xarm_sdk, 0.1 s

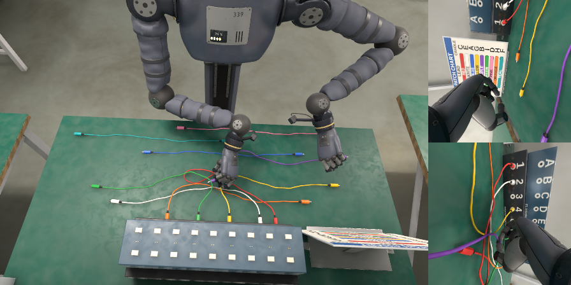R 434 -23 840, 23 -65 -73, 93 37 -4, 0, tips 17 37 106, 19 59 109, 6 45 62, -10 43 56, -22 42 51. L 386 389 908, 20 67 -72, -96 28 0, 9, tips 18 -30 106, 17 -65 108, 7 -43 74, -10 -41 66, -21 -39 60. Base. Camera 791 -37 1760, -49 1 -87, -2 100 2
right.set_servo_cartesian([434.1, -22.8, 839.6, -176.9, 43.1, 114.0])
right.set_gripper_position(0)
right.move_thumb(16.9, 36.8, 106.1)
right.move_index(18.7, 58.9, 108.8)
right.move_middle(6.5, 44.6, 62.5)
right.move_ring(-10.4, 43.2, 55.8)
right.move_little(-22.0, 41.6, 51.2)
left.set_servo_cartesian([386.2, 389.0, 908.4, -180.0, 43.9, -106.5])
left.set_gripper_position(83)
left.move_thumb(18.0, -29.6, 106.4)
left.move_index(17.4, -64.8, 108.2)
left.move_middle(6.7, -43.2, 73.7)
left.move_ring(-9.8, -40.7, 66.0)
left.move_little(-21.1, -38.9, 59.6)
base.move(0.0, 0.0, 0.0)

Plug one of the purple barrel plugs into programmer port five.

right.set_servo_cartesian([429.6, -23.3, 825.5, -176.9, 43.1, 105.0])
right.move_thumb(20.2, 57.9, 91.7)
right.move_index(22.6, 37.5, 93.1)
right.move_middle(6.5, 44.5, 63.0)
right.move_ring(-10.2, 42.6, 55.9)
right.move_little(-21.4, 40.9, 51.3)
left.set_servo_cartesian([386.2, 388.7, 908.4, -180.0, 43.9, -106.5])
left.move_thumb(18.5, -30.0, 106.7)
left.move_index(17.1, -63.8, 108.1)
left.move_middle(6.7, -43.2, 73.8)
left.move_little(-20.8, -38.9, 59.7)
base.move(-0.1, 0.0, 0.0)
